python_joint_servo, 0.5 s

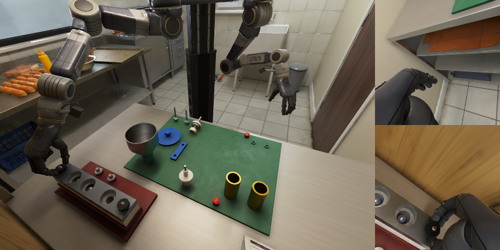R joints 78 98 -123 64 91 -31 36, 473 -657 920, 0 0 -100, 74 -67 0, 24, tips 12 30 124, 24 70 125, 7 68 126, -9 40 58, -22 40 52. L joints 18 -23 9 130 18 -78 -25, 302 269 833, -9 0 -100, -100 0 9, 96, tips 15 12 123, 21 -106 124, 4 -106 125, -13 -107 122, -28 -104 102. Torso joints 591. Base. Camera 898 -340 1321, -76 17 -63, 26 96 -6
right.servo_j([1.369, 1.709, -2.155, 1.109, 1.586, -0.542, 0.627])
right.gripper.move(0.024)
right.move_thumb(0.012, 0.030, 0.124)
right.move_index(0.024, 0.070, 0.125)
right.move_middle(0.007, 0.068, 0.126)
right.move_ring(-0.009, 0.040, 0.058)
right.move_little(-0.022, 0.040, 0.052)
left.servo_j([0.317, -0.403, 0.165, 2.263, 0.306, -1.359, -0.442])
left.gripper.move(0.096)
left.move_thumb(0.015, 0.012, 0.123)
left.move_index(0.021, -0.106, 0.124)
left.move_middle(0.004, -0.106, 0.125)
left.move_ring(-0.013, -0.107, 0.122)
left.move_little(-0.028, -0.104, 0.102)
torso.move(0.591)
base.move(0.000, 0.000, 0.000)

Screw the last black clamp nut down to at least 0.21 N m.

right.servo_j([1.383, 1.692, -2.126, 1.100, 1.615, -0.544, 0.535])
right.gripper.move(0.033)
right.move_thumb(0.014, 0.024, 0.124)
right.move_index(0.024, 0.071, 0.125)
right.move_middle(0.007, 0.070, 0.126)
right.move_ring(-0.010, 0.041, 0.062)
right.move_little(-0.021, 0.040, 0.055)
left.servo_j([0.317, -0.402, 0.164, 2.263, 0.305, -1.360, -0.441])
